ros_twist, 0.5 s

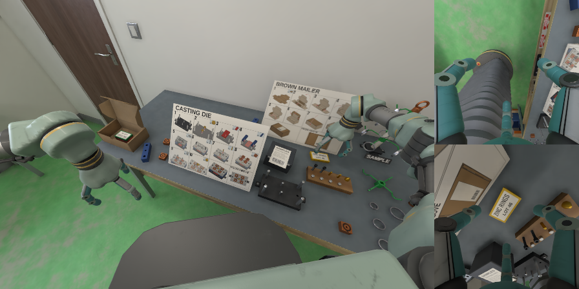R 505 -602 90, 0 0 -100, -93 36 0, 101, tips 0 -57 147, 51 29 147, -51 30 147. L 362 257 199, 0 0 -100, 100 0 0, 116, tips 0 66 147, 57 -33 147, -57 -33 146. Base. Head -8 48. Camera 104 -12 651, 66 -9 -74, -14 -99 0

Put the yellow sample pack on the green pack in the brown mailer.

right_twist: {linear: {x: -0.002, y: -0.002, z: -0.110}, angular: {x: 0.00, y: 0.00, z: 0.00}}
right_gripper: {position: 0.088}
right_thumb: {thumb_x: 0.000, thumb_y: 0.005, thumb_z: 0.000}
right_index: {index_x: -0.014, index_y: -0.010, index_z: 0.000}
right_middle: {middle_x: 0.012, middle_y: -0.006, middle_z: 0.000}
left_twist: {linear: {x: 0.000, y: 0.000, z: 0.000}, angular: {x: 0.00, y: 0.00, z: 0.00}}
left_gripper: {position: 0.116}
left_thumb: {thumb_x: 0.000, thumb_y: 0.000, thumb_z: 0.000}
left_index: {index_x: 0.000, index_y: 0.000, index_z: 0.000}
left_middle: {middle_x: 0.000, middle_y: 0.000, middle_z: 0.000}
cmd_vel: {linear: {x: 0.000, y: 0.000}, angular: {z: 0.000}}
head: {pan: 0.00, tilt: 0.00}
